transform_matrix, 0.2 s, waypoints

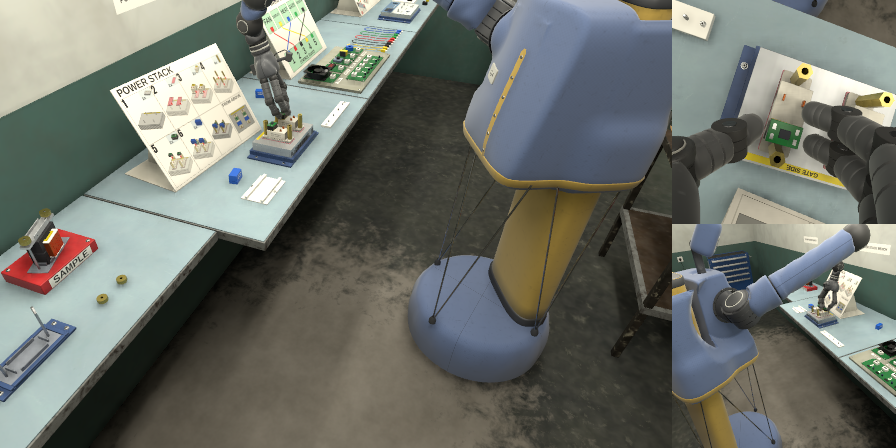R 752 -196 930, -32 14 -94, 20 98 8, 32, tips 0 -29 177, 15 24 178, -15 28 179. Base. Camera 751 1185 1579, -10 -77 -63, -99 11 3
matrix: -0.925 0.198 -0.325 0.752 0.160 0.977 0.142 -0.196 0.345 0.079 -0.935 0.930; gripper: 0.032; thumb: 0.000 -0.029 0.177; index: 0.015 0.024 0.178; middle: -0.015 0.028 0.179
base: 0.000 0.000 0.000

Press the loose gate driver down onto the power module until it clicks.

matrix: -0.937 0.195 -0.291 0.752 0.161 0.977 0.137 -0.195 0.311 0.081 -0.947 0.941; gripper: 0.034; index: 0.015 0.027 0.178; middle: -0.015 0.029 0.179
